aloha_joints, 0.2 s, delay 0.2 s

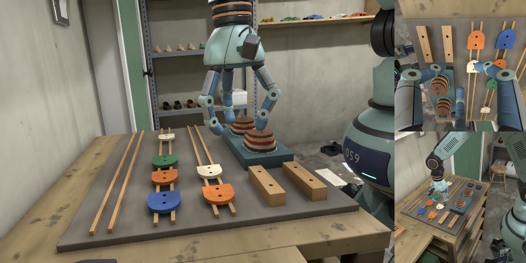R joints -17 16 110 -3 46 50, 416 133 123, 0 1 -100, 86 -51 -1, 63, tips 0 -40 147, 34 20 147, -34 20 147. Torso joints 274. Base. Camera 525 537 229, -10 -96 -28, -99 12 -7
[-0.301, 0.286, 1.917, -0.046, 0.808, 0.871, 0.44, 0.000, -0.040, 0.147, 0.034, 0.020, 0.147, -0.034, 0.020, 0.147, 0.274, 0.000, 0.000, 0.000]

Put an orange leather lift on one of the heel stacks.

[-0.375, 0.439, 1.712, -0.066, 0.857, 0.947, 0.44, 0.000, -0.040, 0.147, 0.034, 0.020, 0.147, -0.035, 0.020, 0.147, 0.274, 0.000, 0.000, 0.000]
